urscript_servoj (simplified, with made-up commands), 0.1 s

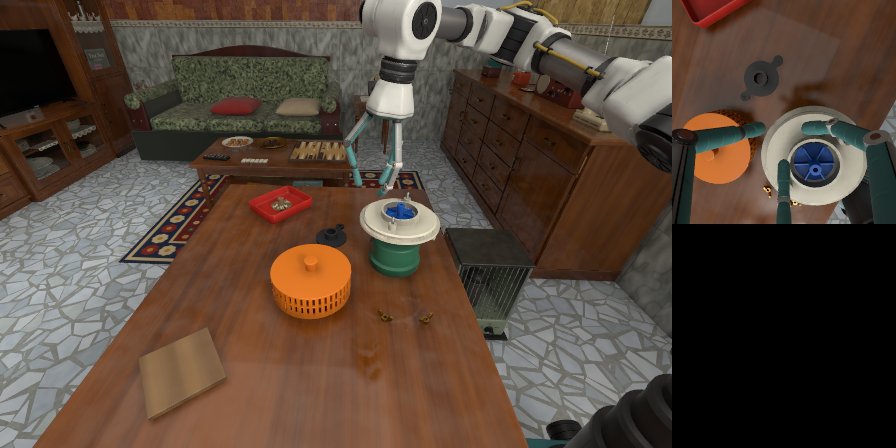R joints 138 68 -119 106 -79 91 42, 498 -332 183, 11 -3 -99, -99 13 -11, 48, tips 0 -31 199, 26 15 199, -27 15 199. Torso joints 258. Base. Camera 549 249 470, 4 -83 -56, -100 -5 0
servoj([2.4004, 1.1908, -2.0830, 1.8556, -1.3839, 1.5832, 0.7363])
rq_move(185)
set_thumb([0.000, -0.031, 0.199])
set_index([0.026, 0.015, 0.199])
set_middle([-0.027, 0.015, 0.199])
set_torso([0.258])
set_base([0.000, 0.000, 0.0000])

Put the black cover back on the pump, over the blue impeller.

servoj([2.3341, 1.1092, -2.1119, 1.6276, -1.3523, 1.5483, 0.5726])
rq_move(182)
set_index([0.027, 0.016, 0.199])
set_middle([-0.027, 0.016, 0.200])
